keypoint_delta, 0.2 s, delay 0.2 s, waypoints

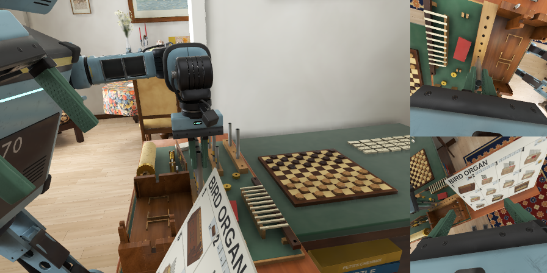R -144 88 227, 50 87 7, -5 11 -99, 110. L -28 279 562, 0 100 0, -99 0 -14, 14. Base. Camera 453, -2 36 93, 100 5 0

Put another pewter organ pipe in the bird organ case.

R500500500 L501516500514500501487500498 B500500500
